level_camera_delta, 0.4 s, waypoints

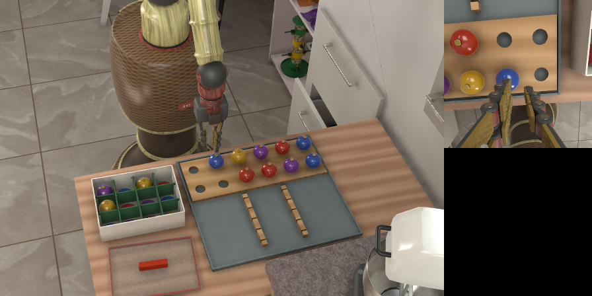R 3 1438 1364, -1 100 0, -97 -1 -25, 19. Base. Camera 1557, 2 73 68, 100 -3 0

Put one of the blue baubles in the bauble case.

R520514510501500499500 B500500500
